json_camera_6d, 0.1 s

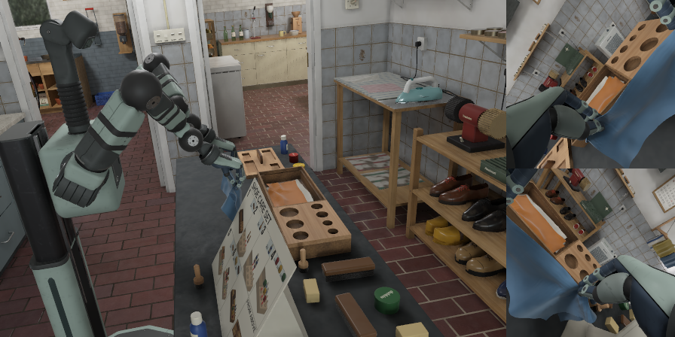R -53 49 1254, 18 90 40, 97 -23 8, 0, tips 14 36 105, 19 45 106, 2 40 104, -10 38 102. L -79 -5 1414, 18 90 40, -97 22 -7, 0, tips 13 -31 105, 18 -41 105, 3 -40 105, -11 -38 102. Base. Camera 728, -8 -92 -39
{"right": {"position": [-0.053, 0.049, 1.254], "rotation": [-0.167, -0.376, 0.911, 0.969, -0.232, 0.082], "gripper": 0.000, "thumb": [0.014, 0.036, 0.105], "index": [0.019, 0.045, 0.106], "middle": [0.002, 0.040, 0.104], "ring": [-0.010, 0.038, 0.102]}, "left": {"position": [-0.079, -0.005, 1.414], "rotation": [0.152, 0.374, -0.915, -0.972, 0.225, -0.069], "gripper": 0.000, "thumb": [0.013, -0.031, 0.105], "index": [0.018, -0.041, 0.105], "middle": [0.003, -0.040, 0.105], "ring": [-0.011, -0.038, 0.102]}, "base": [0.000, 0.000, 0.000]}

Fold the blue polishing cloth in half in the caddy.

{"right": {"position": [-0.053, 0.050, 1.253], "rotation": [-0.167, -0.378, 0.911, 0.969, -0.232, 0.081], "gripper": 0.000, "thumb": [0.017, 0.070, 0.085], "index": [0.015, 0.022, 0.095], "middle": [0.004, 0.033, 0.100], "ring": [-0.010, 0.039, 0.102]}, "left": {"position": [-0.079, -0.005, 1.412], "rotation": [0.152, 0.375, -0.914, -0.972, 0.225, -0.069], "gripper": 0.000, "thumb": [0.017, -0.066, 0.086], "index": [0.015, -0.020, 0.094], "middle": [0.004, -0.031, 0.100], "ring": [-0.011, -0.038, 0.102]}, "base": [0.013, 0.023, -0.001]}
